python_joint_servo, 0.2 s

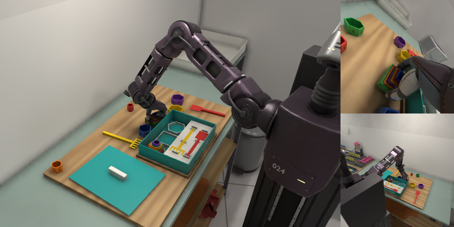R joints 12 120 -80 99 -71 62 -22, 42 -573 45, 0 0 -100, -100 5 0, 56, tips 12 5 105, 20 73 105, 5 73 105, -9 34 53, -18 33 48. Torso joints 603. Base. Camera 745 107 773, -62 -53 -58, -67 74 5
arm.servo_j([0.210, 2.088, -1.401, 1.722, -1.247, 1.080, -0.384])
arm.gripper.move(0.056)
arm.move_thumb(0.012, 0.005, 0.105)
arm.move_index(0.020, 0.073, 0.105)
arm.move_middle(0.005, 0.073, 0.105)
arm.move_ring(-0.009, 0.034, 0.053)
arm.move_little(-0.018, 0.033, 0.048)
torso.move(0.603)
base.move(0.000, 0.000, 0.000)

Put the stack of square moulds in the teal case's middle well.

arm.servo_j([0.219, 2.173, -1.375, 1.753, -1.213, 1.132, -0.427])
arm.gripper.move(0.041)
arm.move_thumb(0.014, 0.018, 0.104)
arm.move_index(0.019, 0.066, 0.105)
arm.move_middle(0.005, 0.067, 0.104)
arm.move_ring(-0.009, 0.034, 0.051)
arm.move_little(-0.017, 0.033, 0.046)
